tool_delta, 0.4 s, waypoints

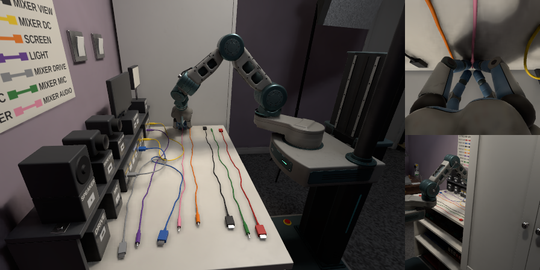R -105 405 1055, -4 83 56, -75 -40 53, 13, tips 0 -16 158, 15 0 157, 0 16 157, -16 0 157. Base. Camera 430, 0 40 92, 100 -1 0

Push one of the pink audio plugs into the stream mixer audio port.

R500500500500500500492t500506500i495500500m500495500r505500500 B500500500
